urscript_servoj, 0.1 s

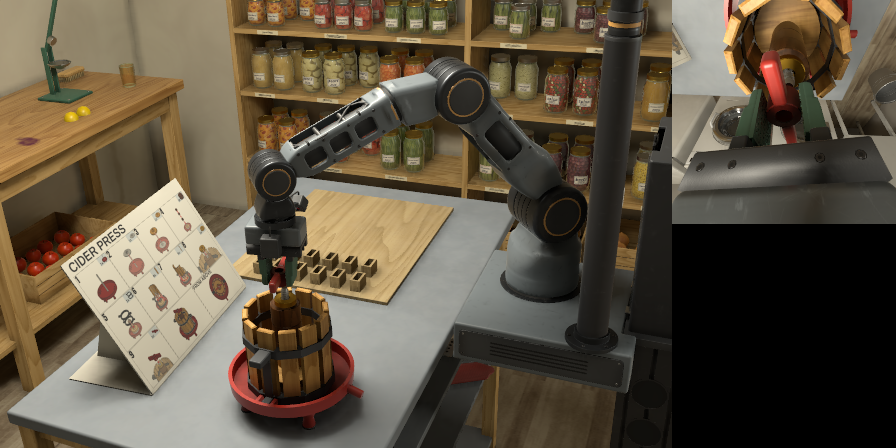R joints -41 31 82 0 66 -62, 451 341 268, 1 1 -100, -97 -23 -1, 32. Torso joints 591. Base. Camera -177 1420 971, 39 -81 -44, -91 -41 -5
servoj([-0.7173, 0.5433, 1.4322, -0.0014, 1.1539, -1.0854])
rq_move(169)
set_torso([0.591])
set_base([0.000, 0.000, 0.0000])

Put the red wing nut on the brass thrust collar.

servoj([-0.7122, 0.5294, 1.4791, -0.0018, 1.1239, -1.0909])
rq_move(185)
set_base([0.000, 0.000, 0.0003])
